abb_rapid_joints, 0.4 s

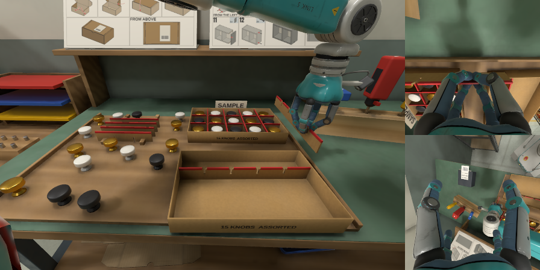R joints 130 21 -95 59 -69 104 147, 496 -43 449, 24 -34 -91, 4 94 -34, 126, tips 0 -73 123, 72 0 123, 0 72 123, -72 0 123. L joints 84 13 -83 40 -87 77 -57, 580 68 83, 0 -1 -100, -17 -99 1, 3, tips 0 7 123, 8 0 122, 0 -9 122, -8 0 123. Torso joints 470. Base. Head 37 32. Camera 148 54 285, 68 51 -53, 60 -80 0
T_ROB_R: MoveAbsJ [130.3,21.4,-94.8,58.5,-68.8,103.5,147.0], vmax, fine, tool0;
T_ROB_R: g_MoveTo 126.1;
T_ROB_R: Set_thumb [0.0,-72.6,123.2];
T_ROB_R: Set_index [72.4,0.0,123.3];
T_ROB_R: Set_middle [0.0,72.4,123.3];
T_ROB_R: Set_ring [-72.4,0.0,123.3];
T_ROB_L: MoveAbsJ [84.2,13.5,-83.4,40.3,-87.0,77.2,-57.2], vmax, fine, tool0;
T_ROB_L: g_MoveTo 2.6;
T_ROB_L: Set_thumb [0.0,7.3,122.7];
T_ROB_L: Set_index [7.5,0.0,122.4];
T_ROB_L: Set_middle [0.0,-8.7,122.2];
T_ROB_L: Set_ring [-8.3,0.0,122.6];
Set_torso [470.1];
Set_base [0.0,0.0,0.0];
Set_head [37.0,32.1];

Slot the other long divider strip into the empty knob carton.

T_ROB_L: MoveAbsJ [84.5,16.2,-83.7,46.8,-87.2,77.3,-48.1], vmax, fine, tool0;
T_ROB_L: g_MoveTo 0.0;
T_ROB_L: Set_thumb [0.0,-3.1,116.8];
T_ROB_L: Set_index [-7.5,1.0,113.4];
T_ROB_L: Set_middle [0.0,5.2,114.3];
T_ROB_L: Set_ring [6.7,1.0,113.6];
Set_base [-0.3,0.0,0.0];
